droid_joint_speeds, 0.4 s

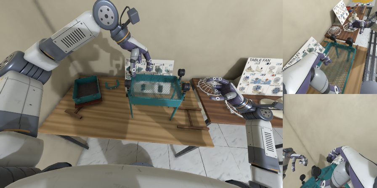R joints 0 35 21 100 132 -64 -5, 473 -308 348, 0 100 0, 91 0 42, 76, tips 15 1 124, 24 92 126, 6 92 126, -10 40 66, -21 39 60. L joints 93 35 -67 102 100 -82 35, 481 35 428, -36 -14 -92, -73 65 19, 76, tips 15 -1 125, 24 -92 125, 6 -92 125, -9 -40 65, -22 -39 59. Torso joints 691. Base. Head 5 49. Camera 127 6 679, 65 5 -76, 8 -100 0

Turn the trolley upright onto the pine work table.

[0.29, -0.36, -0.06, -0.32, 0.03, -0.33, -0.74, 0.20, 0.000, 0.000, 0.000, 0.000, 0.000, 0.000, 0.000, 0.000, 0.000, 0.000, 0.000, 0.000, 0.000, 0.000, 0.000, -0.36, 0.20, 0.26, -0.02, 0.36, 0.16, -0.79, 0.21, 0.000, 0.000, 0.000, 0.000, 0.000, 0.000, 0.000, 0.000, 0.000, 0.000, 0.000, 0.000, 0.000, 0.000, 0.000, 0.000, 0.000, 0.000, 0.000, 0.00, 0.00]
